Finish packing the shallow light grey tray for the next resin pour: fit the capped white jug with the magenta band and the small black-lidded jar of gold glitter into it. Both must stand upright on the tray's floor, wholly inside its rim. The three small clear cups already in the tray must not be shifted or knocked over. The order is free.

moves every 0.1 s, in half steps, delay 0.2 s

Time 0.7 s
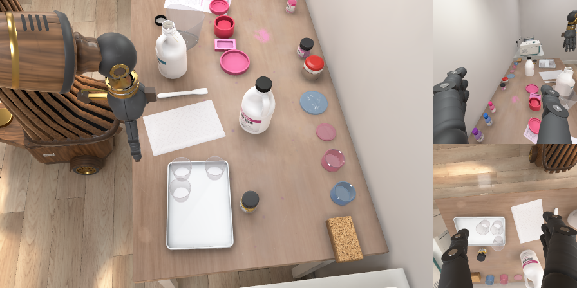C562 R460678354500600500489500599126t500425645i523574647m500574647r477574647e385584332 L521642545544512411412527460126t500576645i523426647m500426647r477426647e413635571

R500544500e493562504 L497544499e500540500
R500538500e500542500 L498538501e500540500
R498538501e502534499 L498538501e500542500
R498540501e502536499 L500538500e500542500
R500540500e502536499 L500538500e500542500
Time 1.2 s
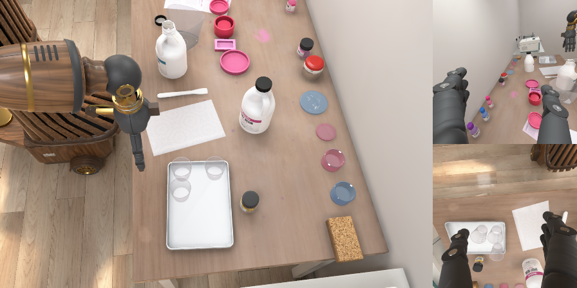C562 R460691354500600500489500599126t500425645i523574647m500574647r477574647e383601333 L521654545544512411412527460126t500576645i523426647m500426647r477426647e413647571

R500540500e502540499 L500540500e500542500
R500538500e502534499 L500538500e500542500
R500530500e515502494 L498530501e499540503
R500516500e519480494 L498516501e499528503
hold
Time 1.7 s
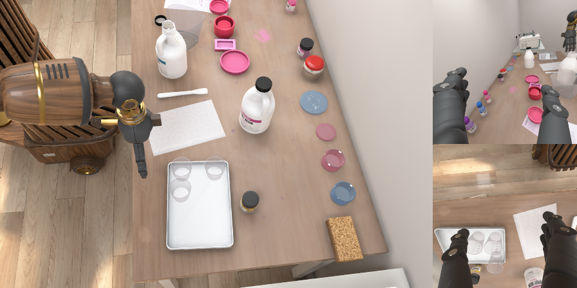C562 R460702353500600500489500599126t500425645i523574647m500574647r477574647e385608332 L521665545544512411412527460126t500576645i523426647m500426647r477426647e413658571

L500500500
hold
hold
hold
R511498492498502496500t500508500i500492500m500492500r500492500
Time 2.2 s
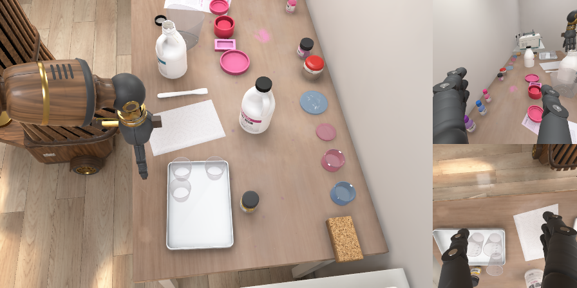C562 R460702354500600500489500599126t500425645i523574647m500574647r477574647e386606332 L521665545544512411412527460126t500576645i523426647m500426647r477426647e413659571

R524494482498506492500t500512500i500488500m500488500r500488500
R541490466497510486500t500511500i500489500m500489500r500489500
R557486451494516481500t500509499i500490499m500490499r500490499
R570482441494520476500t500507499i500489499m500489499r500489499
R578480435493522474500t500506500i500489500m500489500r500489500
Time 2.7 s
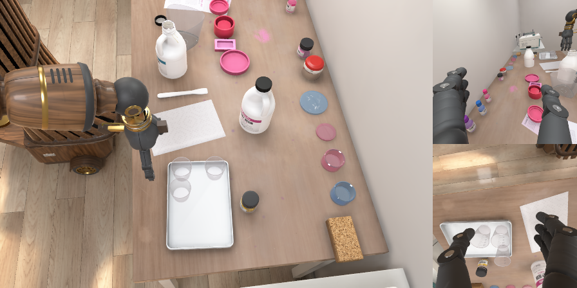C562 R471700345512599496499504600102t500438645i523558647m500558647r477558647e385612333 L521666545544512411412527460126t500576645i523426647m500426647r477426647e413659571

R582482433494526472500t500506500i500488500m500488500r500488500
R583484434494530472500t500507500i500488500m500488500r500488500
R585486435495532473500t500509500i500489500m500489500r500489500
R589490442497534474500t500510499i500495500m500495500r500495500
R594496460501534477500t500510499i500497500m500497500r500497500
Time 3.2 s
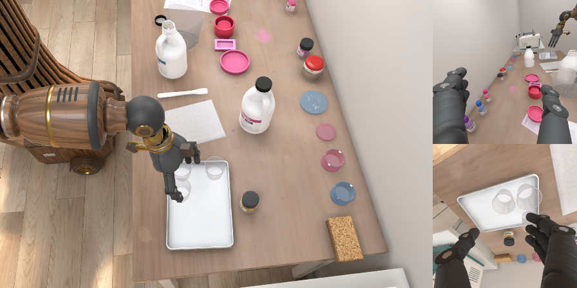C562 R492695328531594487523506597078t500446645i523542646m500542646r477542646e388632339 L521665545544512411412527460126t500576645i523426647m500426647r477426647e413659571

R598500479502532478500t500510500
R592502502503528485500t500504500i500496500m500496500r500496500
R584500520503522489500t500501500i500499500m500499500r500499500
R566498525502514492500t500505500i500498500m500498500r500498500
R542496523502508495500t500516498i500493499m500493499r500493499
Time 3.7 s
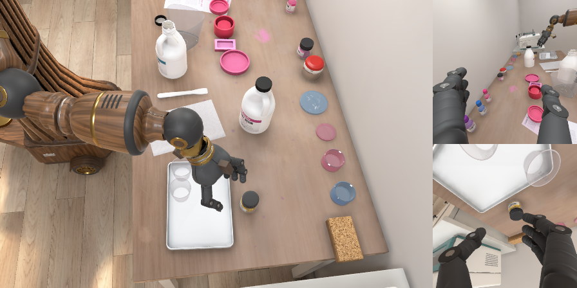C562 R519695325541589481550496587064t500456645i523538647m500538647r477538647e410647357 L521666545544512411412527460126t500576645i523426647m500426647r477426647e413659571

R520496512t500501500i500501500m500501500r500501500
Rt500499500
R500500500
hold
hold
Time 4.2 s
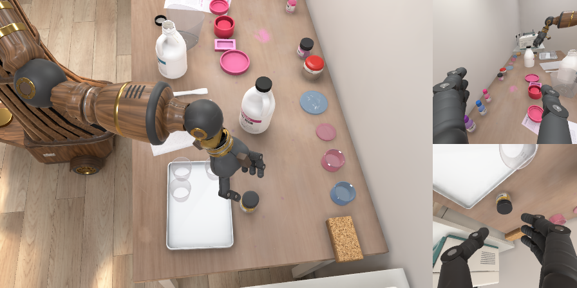C562 R523695327542588480552495585060t500461645i523538647m500538647r477538647e416648362 L521666545544512411412527460126t500576645i523426647m500426647r477426647e413659571

R502506499
R504516498
R508534498
R513550495500502500500
R517556493
R519556492
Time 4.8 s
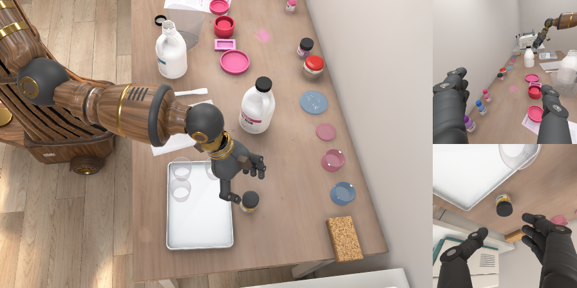C562 R524701327542589480552495585061t500460645i523538647m500538647r477538647e419649365 L521665545544512411412527460126t500576645i523426647m500426647r477426647e414659571

R513546495
R508534493 L496496500
R503526494 L501498497
R501520493 L504500495
R500514496 L503500496
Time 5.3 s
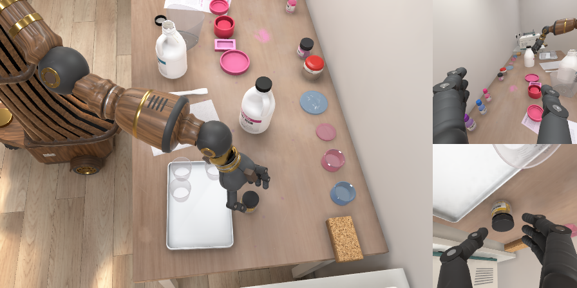C562 R529714325542588480552495585061t500460645i523538647m500538647r477538647e427648371 L520665545544512411412527460126t500576645i523426647m500426647r477426647e413659572

R499502498500500500500 L499498498
R499496503
R503498505t500503500i500497500m500497500r500497500
Rt500511500i500489500m500489500r500489500
Rt500512500i500488500m500488500r500488500
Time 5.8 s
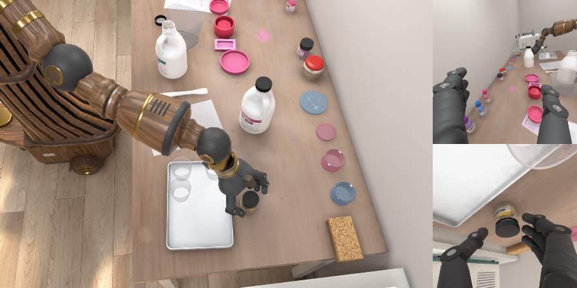C562 R528716324542589480553495585061t500460645i523538647m500538647r477538647e428647372 L521665544544512411412527460126t500576645i523426647m500426647r477426647e413659571

Rt500512500i500488500m500488500r500488500
Rt500502500i500499500m500499500r500499500
Rt500511497i500495499m500494499r500495499
R500498500t500523492i500490497m500487496r500490497
Rt500532486i500484495m500481494r500484495
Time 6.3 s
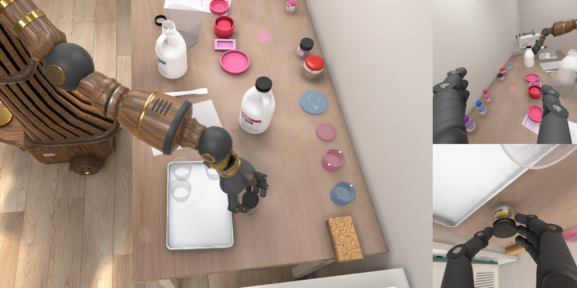C562 R528716325542589480552495585041t500471645i523527647m500529647r477527647e428647372 L521666545544512411412527460126t500576645i523426647m500426647r477426647e413659571

Rt500527488m500478493
R497492499t500523490i500487496m500473492r500492498 L497498499
R497482499t500521492r500496499
R498468501t500520492
R498458501t500520493m500473493r500498500
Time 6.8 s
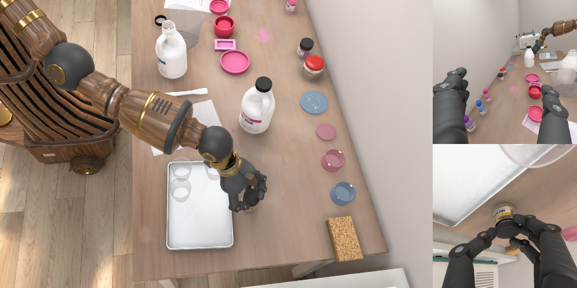C562 R529715325542589480553495585036t500478643i523522645m500531647r477514643e427648371 L521666545544512411412527460126t500576645i523426647m500426647r477426647e413659571

R499468498t500520493i500488497m500475493 L498500501
R498486496t500519493i500489497r500499500 L500500500
Rt500518493i500490497m500477493r500501500 L500498500
R498500501t500517494i500491497m500477494 L497498499
R499500503m500478494
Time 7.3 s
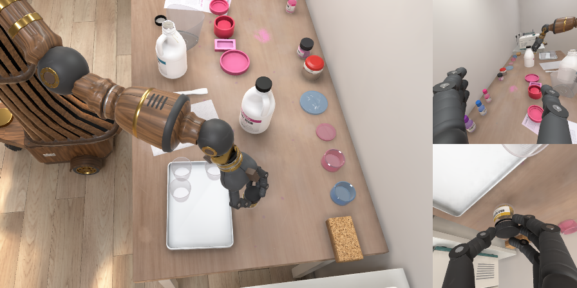C562 R529708324542589480553495585036t500477644i523521646m500530647r477513643e425648369 L521666544544512411412527460126t500576645i523426647m500426647r477426647e414659571

Rt500516495i500492498
Rr500502501 L498498501
R497498499
R501498502t500515495
R506498503
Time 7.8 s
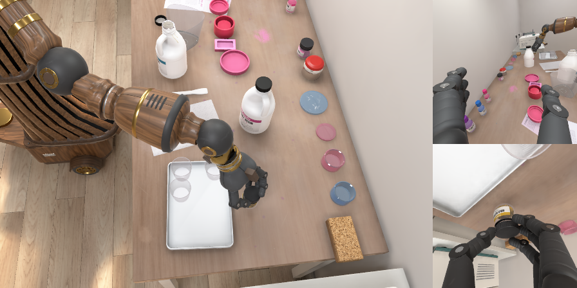C562 R528708324542589480553495585037t500476644i523521646m500530647r477513644e425648369 L521666544544512411412527460126t500576645i523426647m500426647r477426647e413660571

Rt500515495i500494498m500480495 L501502502
hold
Rt500514495
R497498499
R495496498
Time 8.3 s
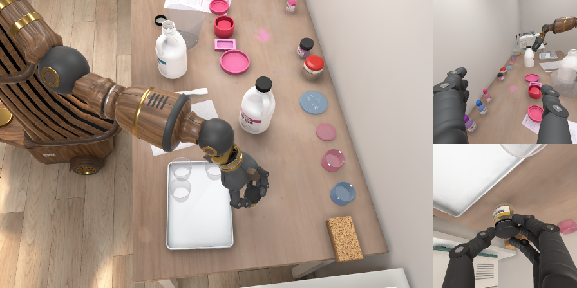C562 R529708325542589480553495585037t500476644i523521646m500530647r477514644e426647369 L521666545544512411412527460126t500576645i523426647m500426647r477426647e414659571

R486488496500506500500 L496498500
R469478485500512500500 L499496498
R449476473500520500500 L502498495
R430480463500528500500 L503500494
R413490461500534500500
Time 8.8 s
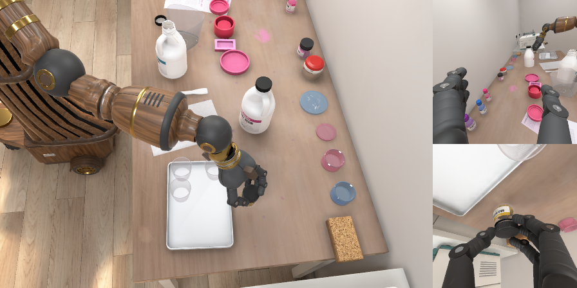C562 R523705322540589476560495580037t500476644i523521645m500530647r477514644e419649365 L521666545544512411412527460126t500576645i523426647m500426647r477426647e413659571

R403496460500536500500
R403496460502536499500
R408498461502534499500
R410500460501534502500
R419510464501530502500 L502502499
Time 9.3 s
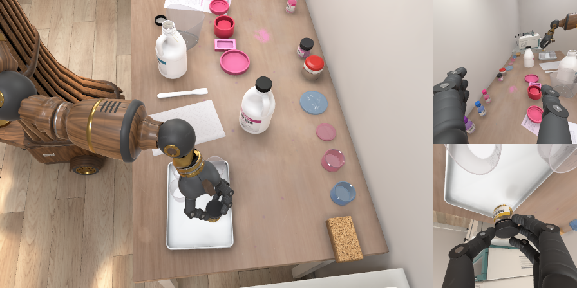C562 R499703312531588465581494559037t500476644i523521645m500530647r477514644e396645349 L521665544544512411412527460126t500576645i523426647m500426647r477426647e413659571

R444528473500522500500 L500500500
R466542484500512500500 L499498498
R485540494501506502500
R497532499501502502500 L500500500
R500524500
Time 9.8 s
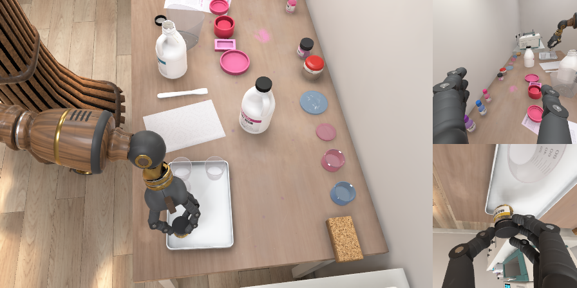C562 R483710305523588460591495541037t500476644i523521645m500530647r477514644e388642345 L521665545544512411412527460126t500576645i523426647m500426647r477426647e413659571

R500516500t500514496r500500499
hold
hold
Ri500495499r500501501
hold
